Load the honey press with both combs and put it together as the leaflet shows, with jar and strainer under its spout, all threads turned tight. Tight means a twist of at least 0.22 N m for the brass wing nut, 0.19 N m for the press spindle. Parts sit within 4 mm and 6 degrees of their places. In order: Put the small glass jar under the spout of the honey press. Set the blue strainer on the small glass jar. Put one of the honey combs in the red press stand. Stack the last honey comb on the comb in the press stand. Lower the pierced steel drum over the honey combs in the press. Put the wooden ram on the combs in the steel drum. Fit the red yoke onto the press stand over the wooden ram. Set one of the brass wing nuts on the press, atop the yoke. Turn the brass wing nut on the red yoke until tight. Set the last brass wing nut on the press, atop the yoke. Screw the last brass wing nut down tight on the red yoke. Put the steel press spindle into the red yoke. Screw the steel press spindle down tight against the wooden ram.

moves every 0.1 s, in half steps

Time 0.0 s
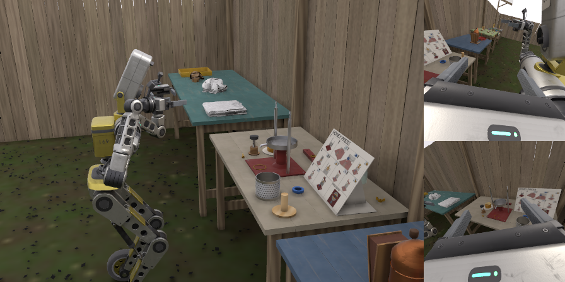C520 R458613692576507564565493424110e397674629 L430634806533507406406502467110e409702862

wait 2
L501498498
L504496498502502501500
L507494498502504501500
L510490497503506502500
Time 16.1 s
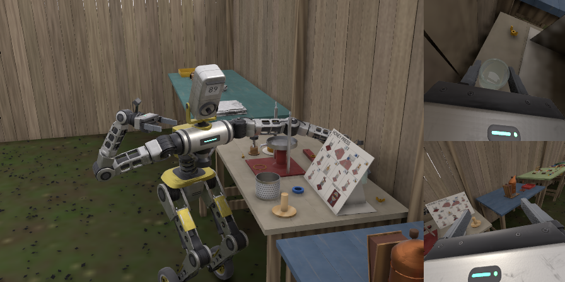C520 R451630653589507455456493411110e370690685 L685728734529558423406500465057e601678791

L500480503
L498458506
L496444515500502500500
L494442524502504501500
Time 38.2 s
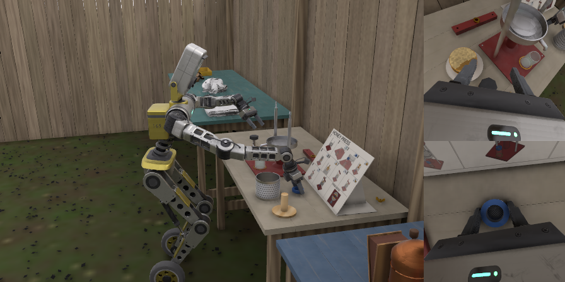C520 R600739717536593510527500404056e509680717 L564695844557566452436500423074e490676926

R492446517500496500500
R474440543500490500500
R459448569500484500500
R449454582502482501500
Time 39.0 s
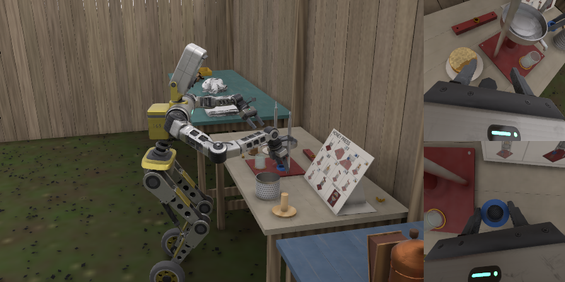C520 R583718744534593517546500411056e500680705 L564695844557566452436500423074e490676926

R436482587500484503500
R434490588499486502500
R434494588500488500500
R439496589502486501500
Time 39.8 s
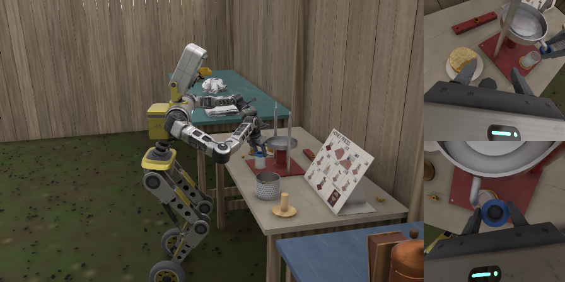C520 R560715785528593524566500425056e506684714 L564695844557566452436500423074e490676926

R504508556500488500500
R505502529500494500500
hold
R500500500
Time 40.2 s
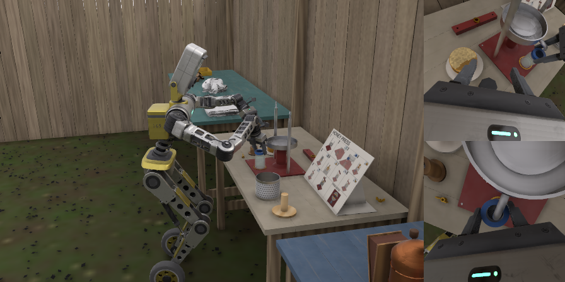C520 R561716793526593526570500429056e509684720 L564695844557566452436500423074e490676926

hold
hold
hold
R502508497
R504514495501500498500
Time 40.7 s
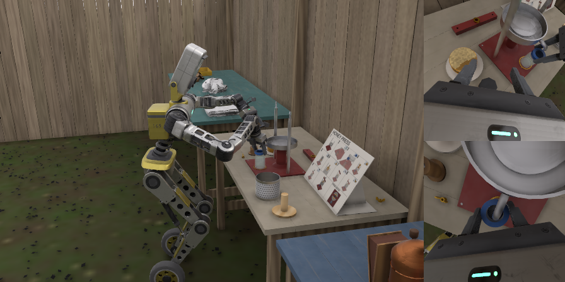C520 R561717792526593526570500429056e509684720 L564695844557566452436500423074e490676926

R502516497
R500514500500500500516
R500510500
hold
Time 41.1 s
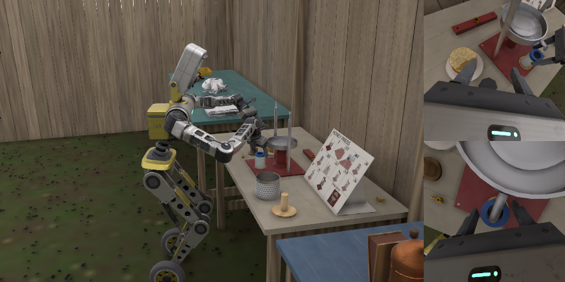C520 R561720792527593526570500429072e508685719 L564695844557566452436500423074e490676926

hold
hold
hold
R497474498 L520514513500502500515
R493450490501498498500e503486492 L543530526500506500535
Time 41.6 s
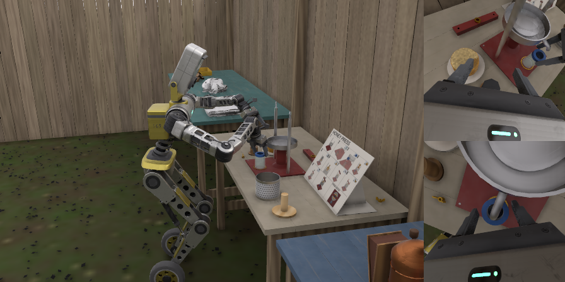C520 R561716791527593526570500429072e508685719 L567697846557566451435500424102e489676926

R488446473506496495500 L560544536502510501500
R485452453512494491500 L570550544502514501500e514512488
R485460435517490485500 L571552545502518501500e521512483
R484468422523488480500 L570550544503520502500
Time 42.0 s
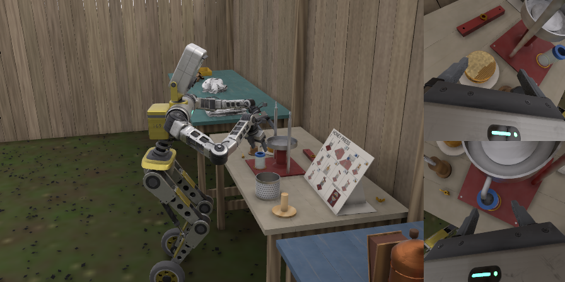C520 R558706780534587537574500433072e501683707 L582708856550568445426499432109e493679924

R485466418524488478500 L554544532504520501500
R488458420523488480500 L538534519503514500500
R491460420523488483500 L520520513503506500500
R494468420521488486500 L506506505
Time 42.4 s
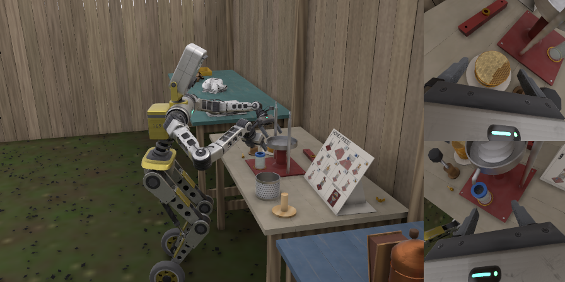C520 R555697762541573555580500440072e482682690 L589714860544569442421500439109e498682919

R497478432515492487500
R498488453510494490500 L500500500500500500500
R500496477505496496500
R501500493
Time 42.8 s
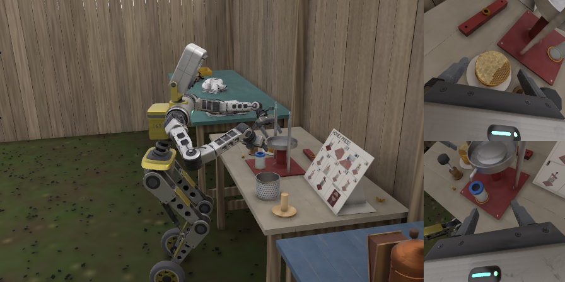C520 R555695753543566562582500443072e472680685 L589714860544569442421500439109e498682918

hold
hold
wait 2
L505520491
L508542483
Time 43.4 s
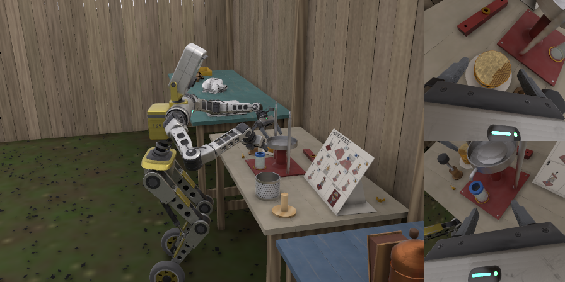C520 R555695753543566562582500443072e472680685 L590717858544569442420500439109e499683918

L512552481
L512550484
L510542487
L507532491
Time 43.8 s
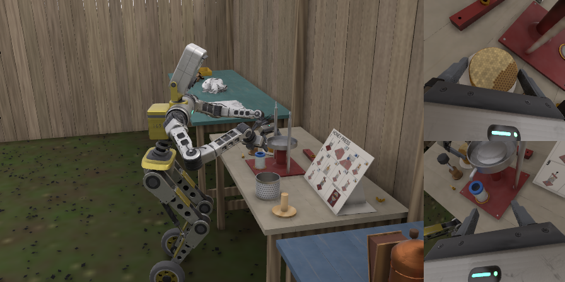C520 R555695753543566562582500443072e472680685 L592727855544569442420500439109e501688914

L504516495
hold
hold
L502500501500500500497
hold
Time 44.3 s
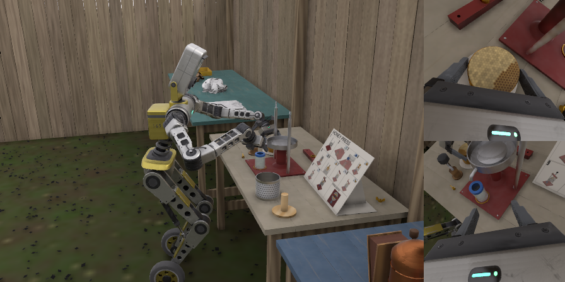C520 R555695753543566562582500443072e472680685 L593729855544569442420500439106e501689913

L500498500500500500497
hold
L500500500500500500497
hold
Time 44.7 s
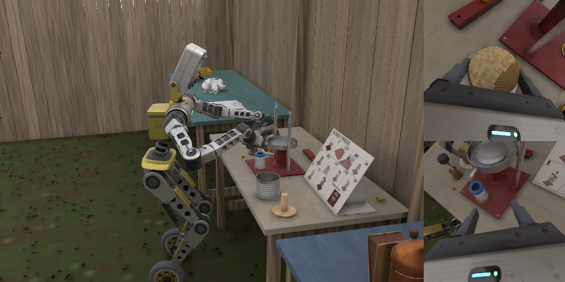C520 R555695753543566562582500443072e472680685 L593728854544569442420500439100e501689913

L500500500500500500497
hold
L500500500500500500497
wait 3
L497472500
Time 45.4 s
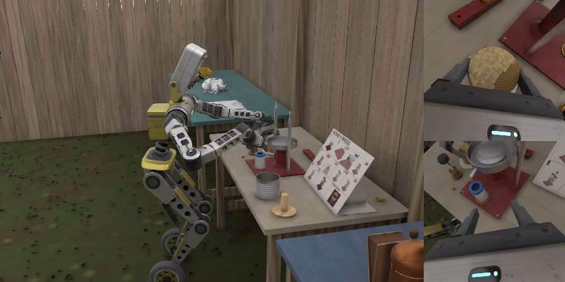C520 R555695753543566562582500443072e472680685 L593728854544569442420500439098e501689913

L490442500
L474418498500496500500
L455412493500494500500
L447412484500492500500
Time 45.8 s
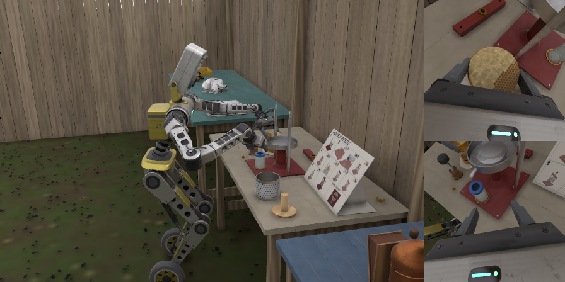C520 R555695753543566562582500443072e472680685 L587713854545569444422500437098e498682919

L443420469500490500500
L445436447500486500500
L445454430500482500500
L447464418497480500500
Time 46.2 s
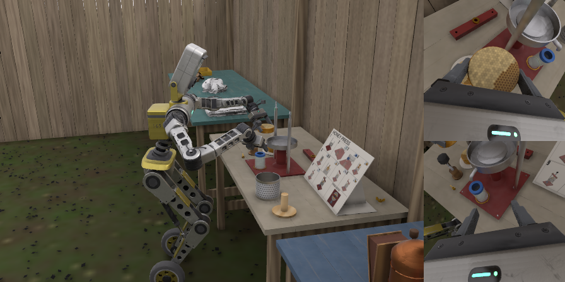C520 R555695753543566562582500443072e472680685 L575699843551569450429501429098e497678921

L449470412497480500500
L450472414499478502500
L456472413499478502500
L474474409500476500500
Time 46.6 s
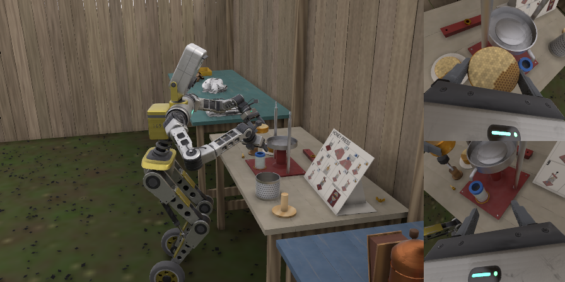C520 R555695753543566561582500443072e472680685 L564692824559569458442500419098e508680911

L497478406500474500500
L532486413497472500500
L563494428497472500500
L584500444500476500500
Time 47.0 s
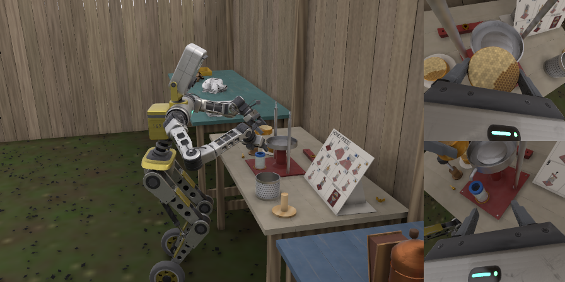C520 R555695753543566561582500443072e472680685 L570689805566569471460500408098e523680887

L593504455500478500500
L594510464500480500500
L586514468498484499500
L553528480498490499500
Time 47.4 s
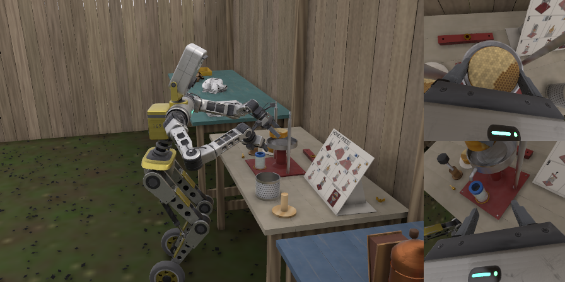C520 R555695753543566561582500443072e472680685 L590691796570569482475500403098e527677870

L520538493
L506528502
hold
hold
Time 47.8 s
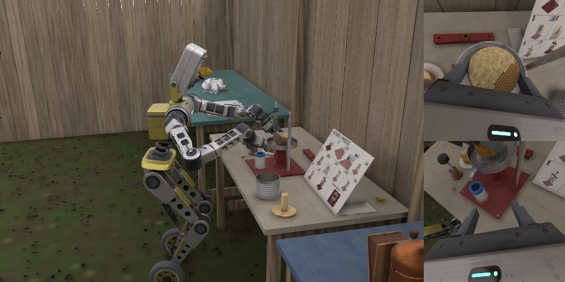C520 R555695753543566562582500443072e472680685 L593697795570569483477500403098e527679869

hold
L498508499502500501500
L497516498503500502500
L498518499
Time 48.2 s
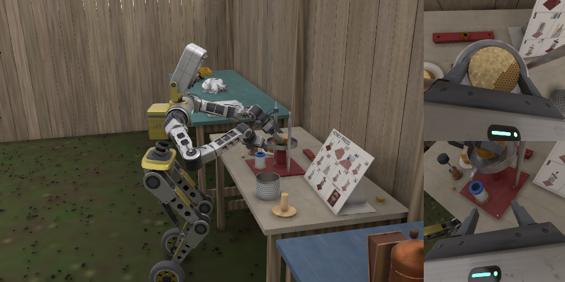C520 R555695753543566562582500443072e472680685 L592699795570570484477501403098e527680868

L500516500500500503512
L500510500
L498504499500500500500
hold
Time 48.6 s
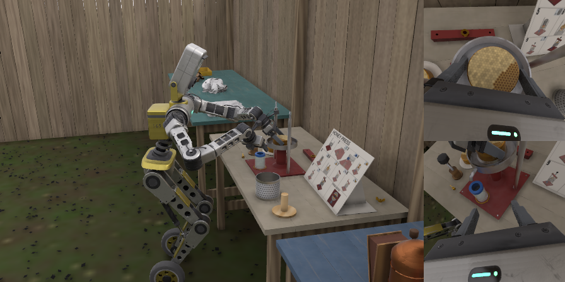C520 R555695753543566562582500443072e472680685 L592701795569570484477501403110e527681868

hold
L500500500
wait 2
L490472503
L476444504
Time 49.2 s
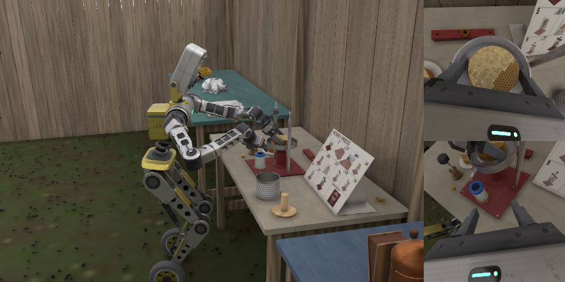C520 R555695753543566562582500443072e472680685 L591699795569570484477501403110e527680868

L457438513500502500500
L441452520500504500500
L424484530500508500500
L412514538500512500500
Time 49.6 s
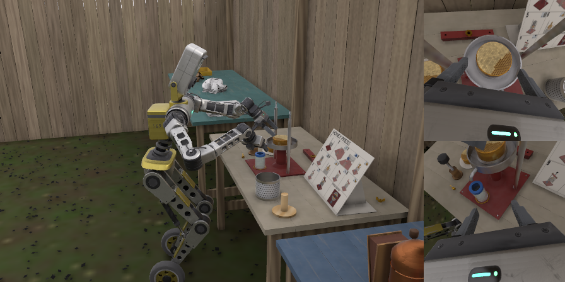C520 R555695753543566562582500443072e472680685 L579689799569570481473501404110e527678875

L424528560500516500500
L447530578500518500500
L482526592502516501500
L513522598502516501500
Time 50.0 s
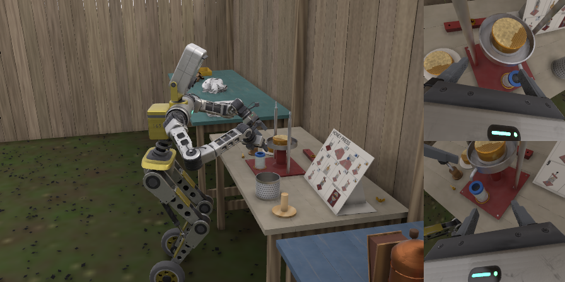C520 R555695753543566562582500443072e472680685 L567695815566570473461501408110e518683896

L531520600499516502500
L537520599500516500500e436484587
L538524595500518500500e438480574
L539534591500520500500e441484560
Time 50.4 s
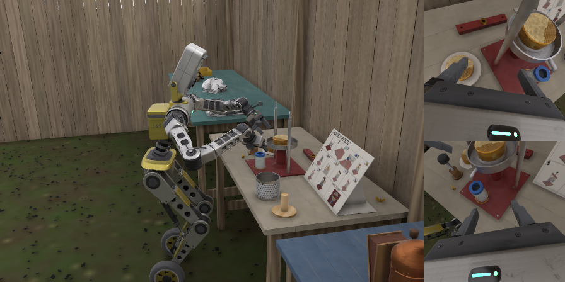C520 R555695753543566562582500443072e472680685 L575699837562570464450501414110e503680915

L541546585500524500500e451488543
L543554579498528499500
L543564569498532499500
L540570559501534498500
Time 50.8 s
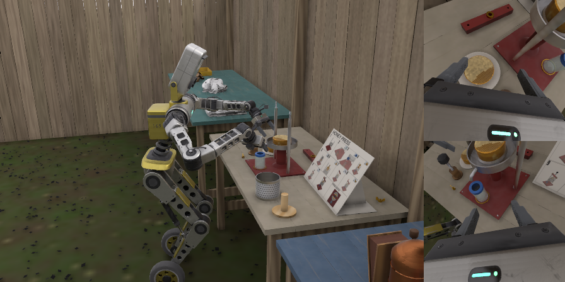C520 R555695753543566562582500443072e472680685 L584711854553569451433499426110e495679922

L532562540501528498500
L522546524500520497500
L509526512500512500500
hold
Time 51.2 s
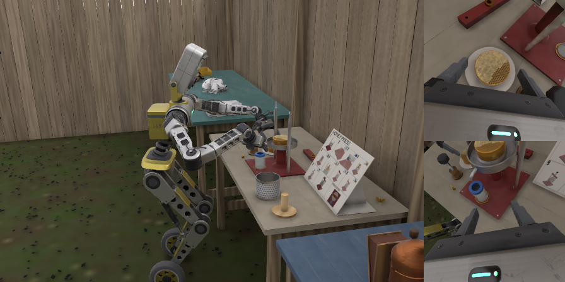C520 R555695753543566561582500443072e472680685 L589722861545569443422500438110e497683919

hold
L506520492501500498500
L512540484
L513550483
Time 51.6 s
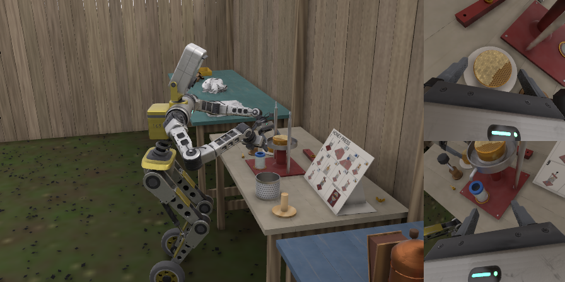C520 R555695753543566562582500443072e472680685 L590726859545569443421500438110e498685917

L512550484
L510544487
L507532491
L504516495
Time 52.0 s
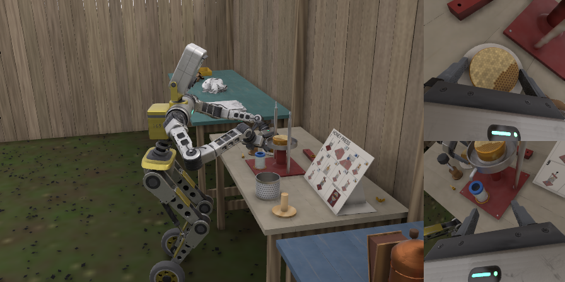C520 R555695753543566562582500443072e472680685 L592735856545569443421500438110e501689913

hold
hold
L500500500500500500497
hold
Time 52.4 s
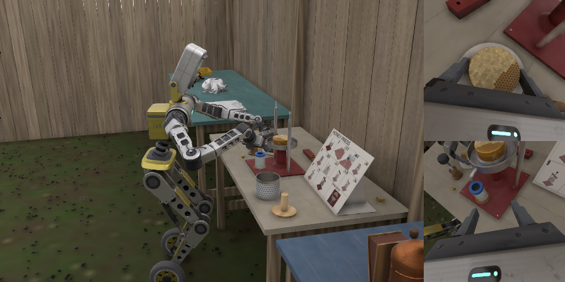C520 R555695753543566562582500443072e472680685 L593736856545569443421500438107e501690913

L500500500500500500497
hold
L500498500500500500497
hold
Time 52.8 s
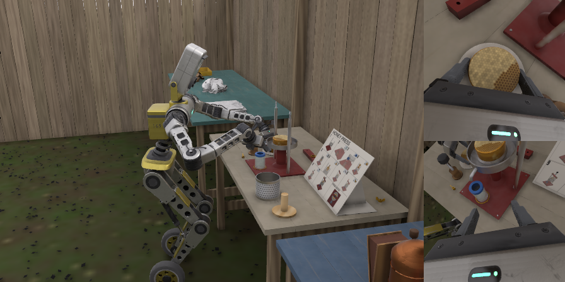C520 R555695753543566562582500443072e472680685 L593736856545569443421500438101e501690913

L500500500500500500497
hold
L500500500500500500497
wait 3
L499472502
